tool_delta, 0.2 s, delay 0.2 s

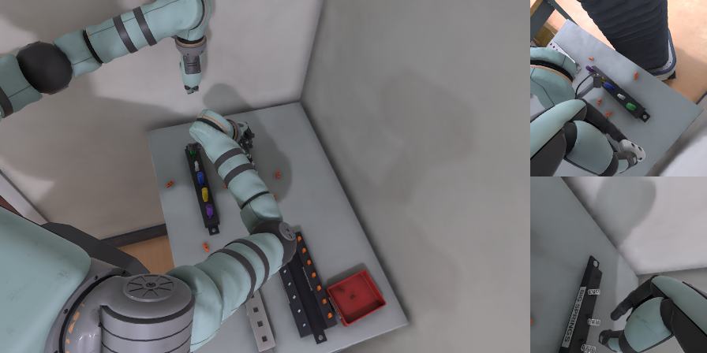R 25 806 585, 43 90 -13, 26 2 97, 8, tips 13 25 104, 13 54 105, 6 36 62. L -127 656 661, -13 86 49, -22 -51 83, 5, tips 13 -27 104, 13 -51 105, 6 -38 53. Base. Camera 865, 7 85 53, 100 -9 0

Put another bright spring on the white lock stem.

R526526487494503492501t500500500i500500500m500500500 L500500500500500500495t501493498i501508498m500500500 B500500500
